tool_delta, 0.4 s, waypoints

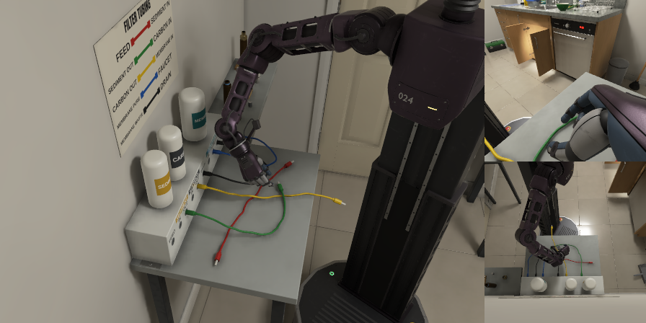R 82 903 938, 60 77 19, 14 13 -98, 17, tips 13 19 104, 13 60 105, 5 37 62, -9 33 56, -18 33 50. Base. Camera 1851, 0 67 75, 100 0 0

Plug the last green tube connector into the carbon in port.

R519493520530491453500t500500500i500500500m500500500r500501500l500500500 B500500500
